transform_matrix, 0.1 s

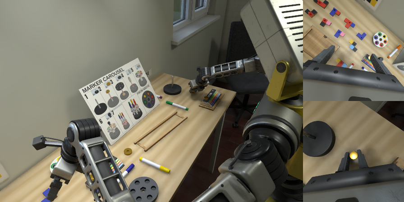R 548 -469 17, 47 -30 -83, -53 -85 0, 24. L 491 478 222, 43 25 -87, 50 -87 0, 110. Base. Camera 46 621 732, 51 -66 -56, -80 -60 -3
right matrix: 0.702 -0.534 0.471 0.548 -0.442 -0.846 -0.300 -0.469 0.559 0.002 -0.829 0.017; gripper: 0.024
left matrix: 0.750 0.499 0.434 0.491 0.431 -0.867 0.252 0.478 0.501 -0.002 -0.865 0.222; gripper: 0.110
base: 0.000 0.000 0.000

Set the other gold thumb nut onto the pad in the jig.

right matrix: 0.700 -0.538 0.470 0.546 -0.445 -0.843 -0.302 -0.469 0.559 0.002 -0.829 0.023; gripper: 0.016
